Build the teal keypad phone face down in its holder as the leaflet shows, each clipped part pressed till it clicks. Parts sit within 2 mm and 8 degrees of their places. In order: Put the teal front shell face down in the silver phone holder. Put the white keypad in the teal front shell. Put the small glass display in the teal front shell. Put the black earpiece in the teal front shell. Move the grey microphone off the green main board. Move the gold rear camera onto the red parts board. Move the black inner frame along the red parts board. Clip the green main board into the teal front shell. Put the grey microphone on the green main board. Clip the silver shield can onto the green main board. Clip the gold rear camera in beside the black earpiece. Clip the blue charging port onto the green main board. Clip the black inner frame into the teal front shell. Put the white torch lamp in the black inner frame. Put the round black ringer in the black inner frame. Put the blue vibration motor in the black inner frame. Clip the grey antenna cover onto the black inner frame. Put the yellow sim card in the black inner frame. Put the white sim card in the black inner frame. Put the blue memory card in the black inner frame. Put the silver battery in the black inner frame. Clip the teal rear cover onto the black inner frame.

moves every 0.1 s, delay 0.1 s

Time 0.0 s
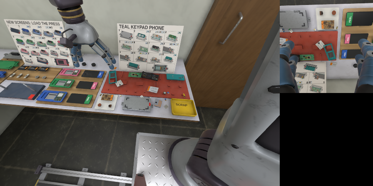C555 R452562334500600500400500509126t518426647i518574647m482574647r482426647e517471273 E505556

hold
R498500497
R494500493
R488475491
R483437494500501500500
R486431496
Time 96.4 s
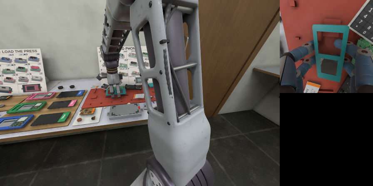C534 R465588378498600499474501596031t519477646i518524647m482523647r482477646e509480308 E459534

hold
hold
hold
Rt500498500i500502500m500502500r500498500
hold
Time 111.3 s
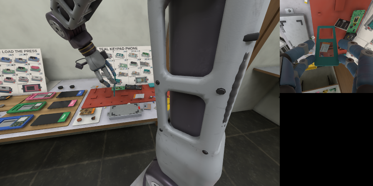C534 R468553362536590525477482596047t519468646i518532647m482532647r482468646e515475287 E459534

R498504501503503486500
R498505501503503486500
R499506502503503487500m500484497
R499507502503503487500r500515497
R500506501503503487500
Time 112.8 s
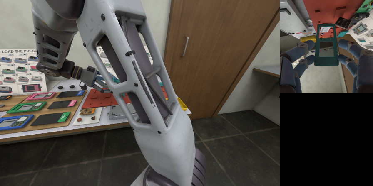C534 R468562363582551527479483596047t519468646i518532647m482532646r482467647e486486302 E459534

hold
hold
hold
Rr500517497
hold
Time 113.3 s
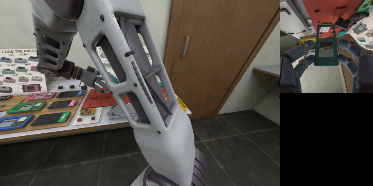C534 R468562363582550527479483596047t519468646i518532647m482532647r482467647e486486302 E459534

R501498500499500499500
R503494500498500497500
R504494500497501496500m500483496
R505497500496501495500r500518496
R504502501495500496500
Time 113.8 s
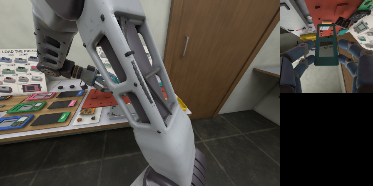C534 R469560363584548525479486597047t519468646i518532647m482532647r482467647e486486302 E459534

R502505500
R498508499498500499500
R495509499
R492509499
R492507498r500518495
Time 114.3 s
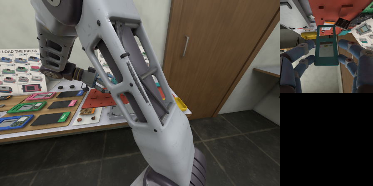C534 R469563363586546523479492597047t519468646i518532647m482532647r482467647e484487304 E459534

R492507498m500483495
R493506499
R494505500r500518495
hold
hold
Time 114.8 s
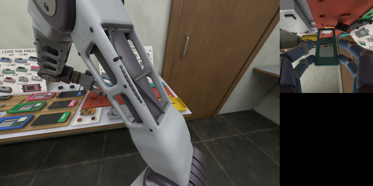C534 R465566362586546523479492597047t519468646i518532647m482533646r482468646e480490305 E459534

hold
R498501500499500503500r500518496
R495502499499499506500m500482496
R493503499498499510500
R492505499496499513500m500481496
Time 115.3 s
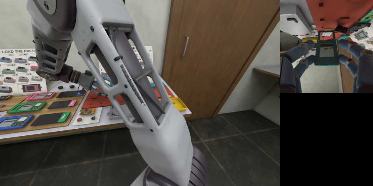C534 R464567362583551523478492597047t519468646i518532647m482533646r482468646e481489305 E459534

R491506499495499516500
R490506498495498518500
R489506498495498518500
R489507498495499518500
R490508499495499518500
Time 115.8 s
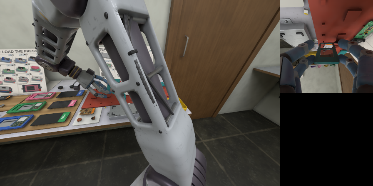C534 R458570361565573519478494597047t519468646i518532647m482533646r482468646e488485302 E459534

R492508499495499519500
R492509499494499519500m500480495
R493510499494499519500
R493511499495499518500
R494511499495499518500
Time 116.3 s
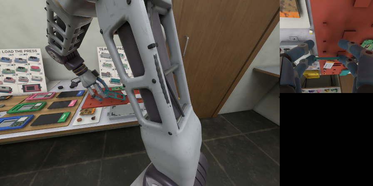C534 R453576361538592512478496597047t519468646i518532647m482533646r482468646e496481300 E459534

R495511499495499518500
R496511500495499519500
R497511500495500519500
R498510500494500519500m500479496
R499509500494500518500
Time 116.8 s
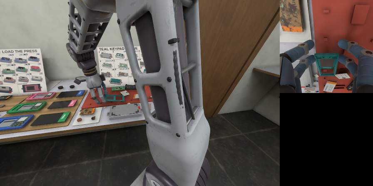C534 R450582360508600504478498598047t519468646i518532647m482533646r482468646e505478298 E459534

R499508501495499518500r500518496
R500508501495500518500
R501506501495500517500
R502504501496500515500m500480495
R502503501498500513500r500519496
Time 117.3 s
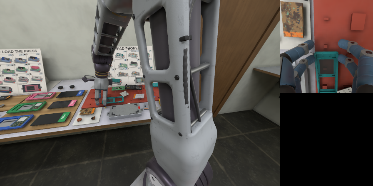C534 R449585360478597495478500597047t519468646i518532647m482532647r482468647e511477298 E459534

R501502501498500510500
R501502501498500507500
hold
R501501500500500501500m500480494
hold
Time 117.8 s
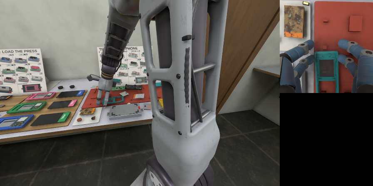C534 R449586361465593492478500597047t519468646i518532647m482532647r482467647e514477299 E459534

Rr500520495
hold
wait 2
Rm500481495r500521495
hold
hold
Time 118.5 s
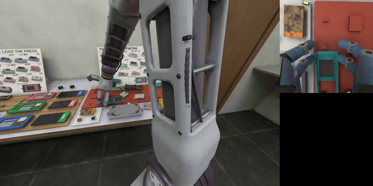C534 R449586360465593493478499597047t519468646i518532647m482532646r482467647e514477299 E459534

Rr500521494
hold
hold
Rr500521494
R499500499
R496499498500500498500
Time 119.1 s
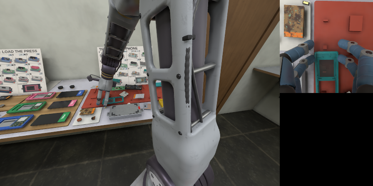C534 R449586360465593493478499597047t519468646i518532647m482532646r482468647e514477299 E459534

R492497497501500495500m500481496r500521494
R488495498502500492500
R483494501502500491500r500521494
R477495506502500492500
R472496511501500493500m500480495r500521495
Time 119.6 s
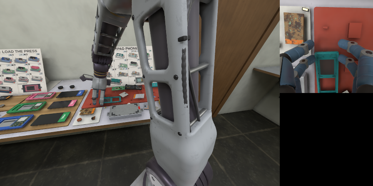C534 R444584360476597495478500598047t519468646i518532647m482533647r482468646e511477299 E459534

R470498516501500495500
R470500519m500479495
R472502519
R477504518500500501500
R483505514500500504500
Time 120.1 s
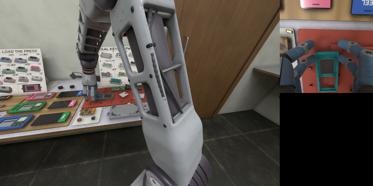C534 R429584368482598496478500598047t519468646i518532647m482533647r482468646e500482307 E459534

R489505510499500507500
R495504506498500509500
R499504504498500509500m500478494
R501502501498500509500r500520495
R501501500499500507500
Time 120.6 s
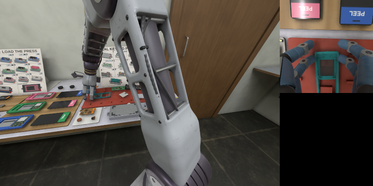C534 R425586372470595493478500597047t519468646i518532647m482533647r482468646e498484312 E459534

R501501500499500504500
hold
R500501500r500521496
hold
Rt500498500i500501500m500479495r500519496
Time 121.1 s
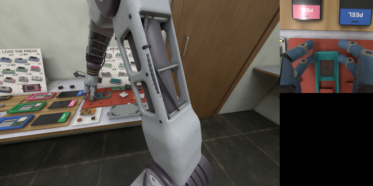C534 R425586372465593492478500597047t519468646i518532647m482532646r482468646e499484312 E459534

Rt500495500i500505500m500483496r500515497
R500501500t500492500i500508500m500488497r500511498
Rm500489497r500509498
Rm500490497r500507498
Ri500502500m500492498r500506498
Rm500493498r500505499
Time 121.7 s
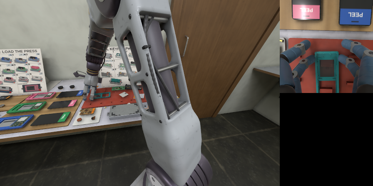C534 R425586372465593492478500597063t519460646i518540647m482533646r482467646e499484312 E459534

Rm500494499r500503499
Rm500496499r500502499
Rm500497499r500501500
Rm500498500r500499500
Rm500499500
Rm500501500r500497501
Rm500502500r500497501
Rm500503501r500496501
Rm500504501r500495501
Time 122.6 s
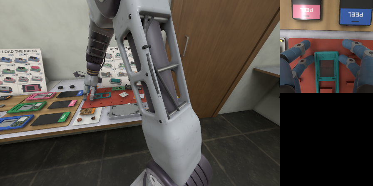C534 R425586372465593492478500597064t519460646i518540647m482535646r482465646e499484312 E459534

Rm500505501r500494501
Rr500493501
Rm500504500
Rr500493500
hold
Rr500494500
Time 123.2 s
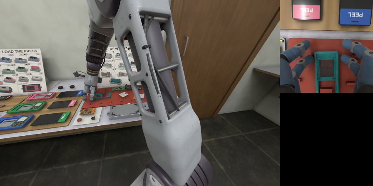C534 R425586372465593492478500597064t519460646i518540647m482540647r482462647e499484312 E459534

Rm500499500r500495500
hold
R500499500
R500497500500500499500
R502492500501500496500r500500501
R506488501502500490500r500503500
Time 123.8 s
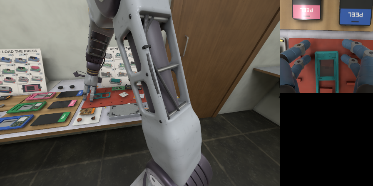C534 R425585372466594492478500597064t519460646i518540647m482540647r482456647e499484312 E459534

R513485502504500485500r500504500
R522487505504500482500
R527489506504500482500
R525493506503500484500
R519495504503500488500
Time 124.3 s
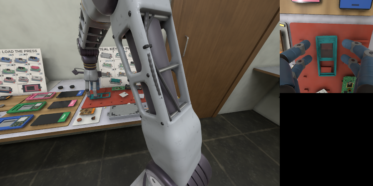C534 R434580374489599498478500597064t519460646i518540647m482540647r482459647e499483310 E459534

R511497502502500493500
hold
R500500500
hold
hold
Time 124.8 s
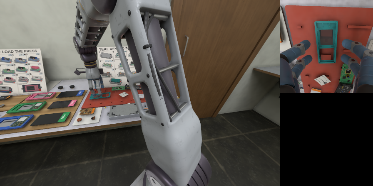C534 R440578375500600501478500597064t519460646i518540647m482540647r482459647e498483309 E459534

hold
Rt500498500i500501500m500501500r500499500
Rt500492503i500508502m500508502r500493502
Rt500484503i500520502m500520502r500481502
Rt500474501i500528500m500528500r500472500
Rt500476498i500525498m500525498r500475498
hold
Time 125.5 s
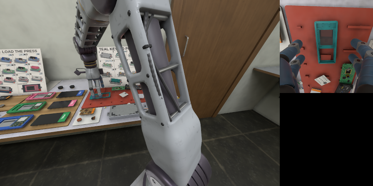C534 R440578375500600501478500597110t519437649i518563648m482564649r482436649e498483309 E459534

Rt499491498
hold
Rt500499500i500501500
Rt500501500
R501501501
hold
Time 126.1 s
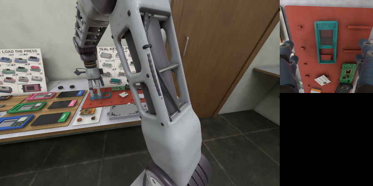C534 R440578375500600501478500597126t518426647i518574647m482573647r482427647e498483309 E459534

R501502501
Rt500503500i500497500m500498500r500502500
R501502500t500506500i500494500m500494500r500506500
Rt500509500i500491500m500491500r500509500
R500502500t500510500i500490500m500490500r500510500
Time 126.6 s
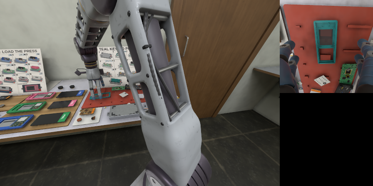C534 R440579376500600501478499597125t518429647i518570647m482571647r482430647e498483309 E459534

R500502500t500509500i500490500m500490500r500510500
R500503500t500507500i500490500m500490500r500510500
R500502500t500506500i500490500m500489500r500510500
R500503500t500506500i500489500m500489500r500510500
R500503500t500506499i500489499m500489499r500510499
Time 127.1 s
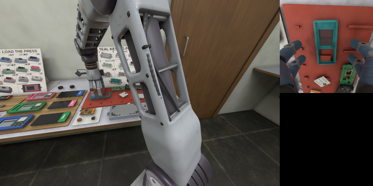C534 R440580376500600501478500597096t518443647i518555647m482554647r482446647e498483310 E459534

R500503500t500507499i500489495m500489494r500511495
R500503501t500508500i500489491m500489490r500511491
R501504501t500508498i500494493m500495493
R501504500t500509494i500496493m500496493r500504493
R500504500t500509491i500496493m500497494r500504493
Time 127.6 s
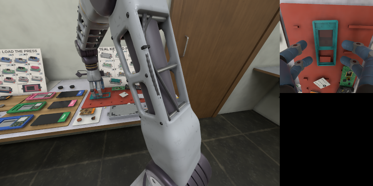C534 R440582376500600501478500597066t518455646i518537639m482537639r482463639e498484310 E459534

R500504500t500505493i500497495r500503495
R500504500t500504494
R500503500t500503495
R500503500t500503499i500498499m500497499r500502499
R500502500t500502502i500494498m500494498r500506498
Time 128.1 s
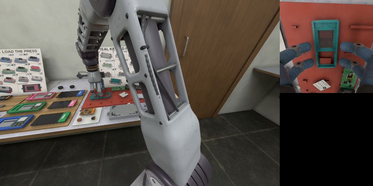C534 R440584376500600501478500597052t518465635i518534633m482534633r482467633e497484311 E459534

R500502500t500499500i500501500m500500501r500499500
R500502500t500500498i500502501m500502501r500498501
R500502500t500500497i500503501
R500502500
R500502500
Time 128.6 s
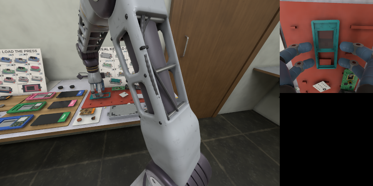C534 R440585376500600501478499597051t518466633i518533633m482533633r482467633e497484311 E459534

R500502500
R500502500
R500502500
hold
hold
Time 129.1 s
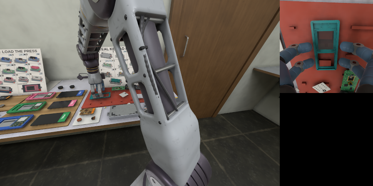C534 R440586376500600501478499597051t518467633i518533633m482533633r482467633e497484311 E459534

hold
R500501500
R500503500
R500506500
R500506499499499500500
R500506500
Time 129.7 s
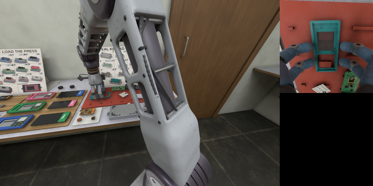C534 R440587376500600500478500597051t518467633i518533633m482533633r482467633e497485312 E459534

R500506500t500501499i500499499m500499499r500501499
R500505500t500503498i500497499m500497499r500503499
R500503500t500501498i500500499m500500499r500500499
R500502500t500501500i500498500m500498500r500502500
Rt500503500i500495499m500495499r500506499
hold
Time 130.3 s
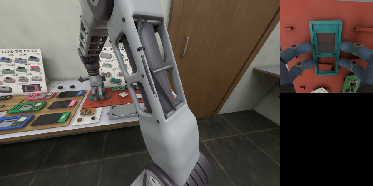C534 R440589376500600500477500597047t518468631i518532632m482532632r482468632e496485312 E459534

Rr500505499
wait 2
R500500500
R500498500
R500494500
R500491500
R500493500t500504499i500494499m500494499r500505499
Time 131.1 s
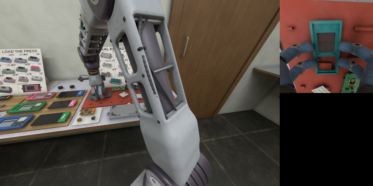C534 R440588376500600500477500597046t518469632i518531632m482531632r482469632e496485312 E459534

R500497500i500493498m500493498r500506498
Rt500505498i500492497m500492497r500507498
Rt500506498i500491497m500491497r500508498
Ri500490497r500509497
R501497499500498500500t500507498i500489497m500490497r500510497
R504492497500493500500t500508497i500488496m500489496r500511496
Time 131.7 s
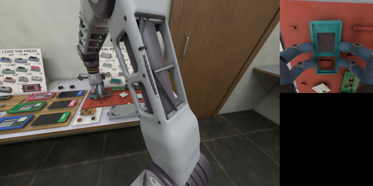C534 R440586376500600500477500597046t518469632i518531632m482531632r482469632e497485312 E459534

R510489492500482500500m500488496r500512496
R518492487500469500500t500509496i500487495m500487495r500513495
R523496483500459500500i500486495m500486495r500514495
R524499482500456500500
R523500483500455500500
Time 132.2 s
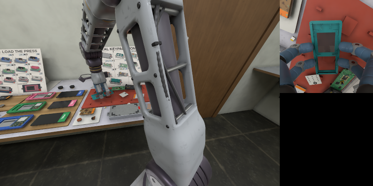C534 R448583370500600500435500576046t518469632i518531632m482530632r482470632e502481306 E459534

R521500484500455500500
R521499484500455500500
R520500485500455500500
R520500485500455500500
R519500485500455500500
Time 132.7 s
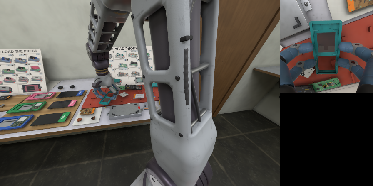C534 R459583362499600500400499508045t518469632i518531632m482530632r482470632e511477298 E459534

R520499485500455500500
R520500485500455500500
R520500485500455500500
R520500485500455500500
R521500484500456499500
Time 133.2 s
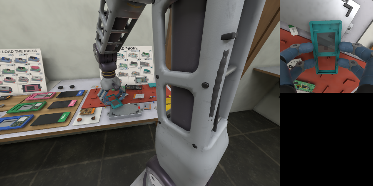C534 R469583354498600500424499435045t518469632i518531632m482530632r482470632e518475290 E459534

R522500483500456499500
R523500483500455500500
R524499482500455500500
R523501483500459500500
R520503485500466500500
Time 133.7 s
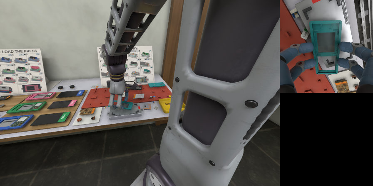C534 R480583346499600499491499400045t518469632i518530632m482530632r482470632e526473280 E459534

R513504490499477500500
R506502496
R501501500500497499500
R500500500
hold
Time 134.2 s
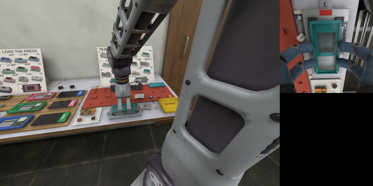C534 R485584342499600499519499402045t518469632i518530632m482530632r482470632e529473275 E459534

hold
R500502500
R500504500500501500500
R500506500
R500505500
R500504500
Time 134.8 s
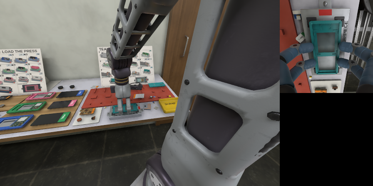C534 R485586342500600499518499402045t518469631i518530632m482530632r482470632e528473276 E459534

Rt500497502i500506502m500506502r500494502
Rt500494502i500511503m500511503r500489503
hold
hold
hold
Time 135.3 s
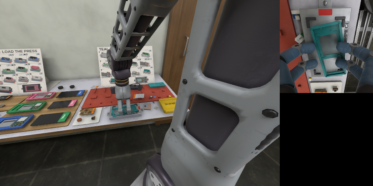C534 R485587342500600499518499402039t518472630i518527630m482527630r482473630e528473277 E459534

R500493500
R499486500
R496477497
R491473495
R487478492
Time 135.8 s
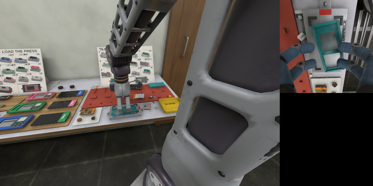C534 R484582342500600499518499402041t518471630i518529630m482529630r482471630e530473274 E459534

R486488492
R491496494500500500500
hold
hold
hold
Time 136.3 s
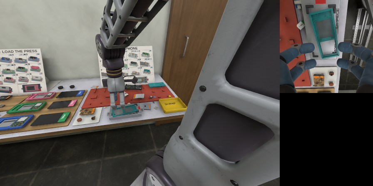C534 R480575339500600499518499402041t518471630i518529630m482529630r482471630e532473272 E459534

R502501501500517499500
R504501501500534499500
R505501501500543499500
R505501500500544500500t500499500i500501500m500501500r500499500
R504502501500544500500t500495502i500505502m500505502r500495502
